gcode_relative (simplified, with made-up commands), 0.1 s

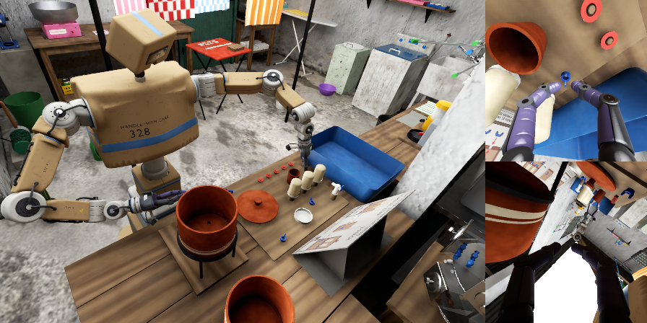R 348 -28 173, 39 91 15, -77 41 -48, 15, tips 0 -16 146, 0 16 146. L 439 596 76, 17 19 -97, -74 67 0, 15, tips 0 16 146, 0 -16 146. Base. Camera 953 -304 907, -56 52 -65, 62 78 9

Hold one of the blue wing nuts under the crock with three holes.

T1 G91 G1 X0.0 Y0.0 Z0.0 A0.0 B0.0 C0.0 S15.5
T2 G91 G1 X-0.5 Y0.5 Z-0.1 A0.1 B-0.2 C-1.9 S15.4
